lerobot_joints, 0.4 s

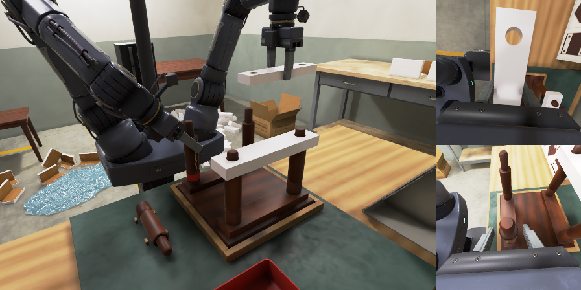R joints -5 17 3 108 27 55 -98, 413 -57 180, 0 68 -74, 100 0 0, 62. L joints -3 9 13 82 -22 95 -75, 415 234 312, 0 0 -100, 100 -1 0, 54. Torso joints 522. Base. Camera 953 -308 458, -77 47 -44, 54 84 -3
{"right_j1.pos": -4.8, "right_j2.pos": 16.9, "right_j3.pos": 3.0, "right_j4.pos": 108.1, "right_j5.pos": 26.6, "right_j6.pos": 54.9, "right_j7.pos": -97.9, "right_grip.pos": 56, "left_j1.pos": -3.2, "left_j2.pos": 8.9, "left_j3.pos": 12.7, "left_j4.pos": 81.6, "left_j5.pos": -21.5, "left_j6.pos": 94.9, "left_j7.pos": -75.5, "left_grip.pos": 49, "t1.pos": 522.2, "forward.pos": 0.0, "left.pos": 0.0, "turn_left.pos": 0.0}

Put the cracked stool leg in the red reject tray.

{"right_j1.pos": 12.0, "right_j2.pos": 26.8, "right_j3.pos": 5.3, "right_j4.pos": 112.8, "right_j5.pos": 53.4, "right_j6.pos": 61.7, "right_j7.pos": -132.5, "right_grip.pos": 56, "left_j1.pos": -3.2, "left_j2.pos": 9.0, "left_j3.pos": 12.7, "left_j4.pos": 81.7, "left_j5.pos": -21.6, "left_j6.pos": 94.8, "left_j7.pos": -75.5, "left_grip.pos": 45, "t1.pos": 522.8, "forward.pos": 0.0, "left.pos": 0.0, "turn_left.pos": 0.0}
